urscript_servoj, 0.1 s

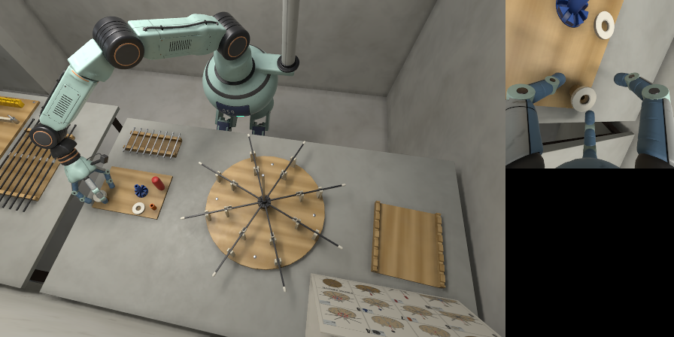R joints 43 52 66 45 61 -63, 531 -346 60, 37 36 -85, 93 -14 35, 82, tips 0 -49 147, 42 25 147, -42 24 147. Torso joints 203. Base. Camera 794 286 929, -46 -14 -88, -19 98 -5
servoj([0.7492, 0.9057, 1.1509, 0.7835, 1.0724, -1.1018])
rq_move(108)
set_thumb([0.000, -0.049, 0.147])
set_index([0.042, 0.025, 0.147])
set_middle([-0.042, 0.024, 0.147])
set_torso([0.203])
set_base([0.000, 0.000, 0.0000])

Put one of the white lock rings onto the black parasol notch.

servoj([0.7790, 0.9175, 1.1744, 0.9007, 1.1099, -1.2025])
